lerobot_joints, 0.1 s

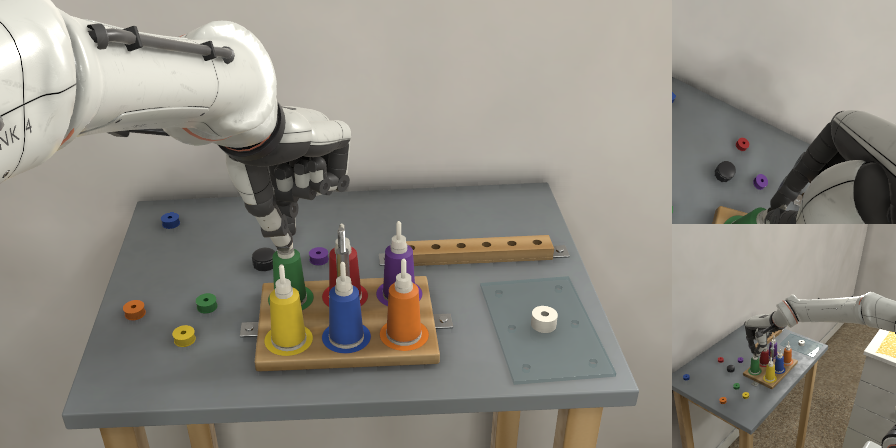R joints 9 5 109 -19 27 7, 671 -99 117, 8 -5 -100, 96 -25 9, 0, tips 21 57 176, 23 78 179, 9 64 89, -14 61 80, -31 59 72. Torso joints 342. Camera -87 -207 627, 83 6 -55, 4 -100 -5
{"j1.pos": 9.3, "j2.pos": 5.4, "j3.pos": 109.4, "j4.pos": -18.6, "j5.pos": 27.2, "j6.pos": 6.9, "grip.pos": 0, "thumb_x.pos": 21.3, "thumb_y.pos": 57.0, "thumb_z.pos": 176.2, "index_x.pos": 23.0, "index_y.pos": 77.7, "index_z.pos": 178.6, "middle_x.pos": 9.3, "middle_y.pos": 63.6, "middle_z.pos": 89.1, "ring_x.pos": -14.3, "ring_y.pos": 60.6, "ring_z.pos": 79.5, "little_x.pos": -31.0, "little_y.pos": 59.2, "little_z.pos": 72.5, "t1.pos": 342.2}

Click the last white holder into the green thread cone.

{"j1.pos": 9.4, "j2.pos": 6.2, "j3.pos": 110.4, "j4.pos": -18.8, "j5.pos": 25.5, "j6.pos": 8.1, "grip.pos": 0, "thumb_x.pos": 23.5, "thumb_y.pos": 65.9, "thumb_z.pos": 173.5, "index_x.pos": 24.6, "index_y.pos": 66.7, "index_z.pos": 174.9, "middle_x.pos": 9.3, "middle_y.pos": 63.6, "middle_z.pos": 89.0, "ring_x.pos": -14.8, "ring_y.pos": 60.6, "ring_z.pos": 79.6, "little_x.pos": -30.2, "little_y.pos": 58.7, "little_z.pos": 73.1, "t1.pos": 341.5}
